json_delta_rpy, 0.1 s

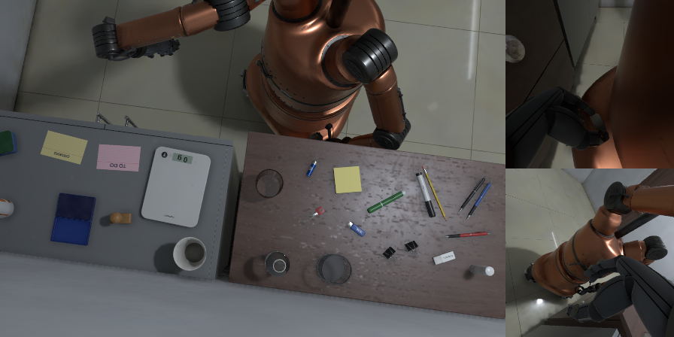R 458 -204 944, -1 0 -100, -97 26 1, 50, tips 12 8 105, 20 70 106, 5 70 105, -8 34 56. L 119 189 287, -37 -53 -76, -93 14 35, 20, tips 12 -16 105, 13 -61 106, 5 -36 62, -9 -34 55. Camera 577 363 2216, -9 -11 -99, -79 61 0

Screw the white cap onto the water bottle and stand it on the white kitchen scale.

{"right": {"grip": 0.61}, "left": {"position": {"x": -0.5, "y": 0.5, "z": -0.7}, "rotation": {"roll": -0.2, "pitch": -0.3, "yaw": 0.0}}}
